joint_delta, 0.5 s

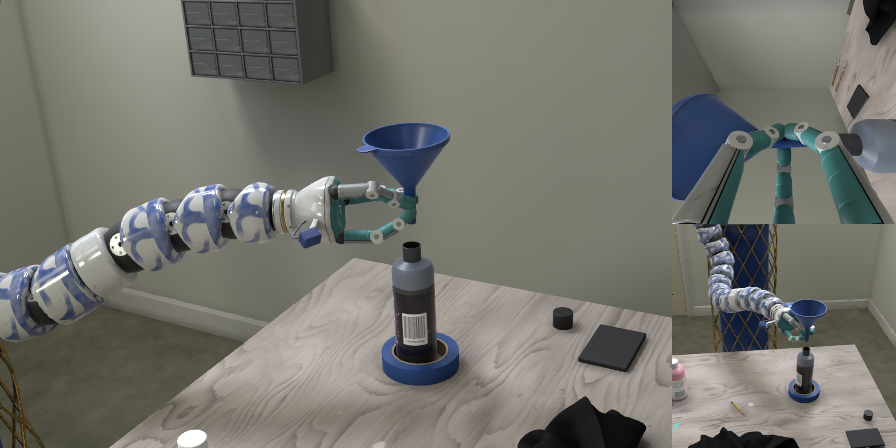R joints -52 12 29 18 19 -10 -122, 989 152 254, 93 37 3, -17 49 -85, 10, tips 0 -6 146, 6 4 146, -22 13 147. Torso joints 524. Camera 1526 -829 703, -51 77 -38, 85 52 -8

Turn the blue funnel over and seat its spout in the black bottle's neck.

R496499500497498505488490t500507497i493495495m509495496
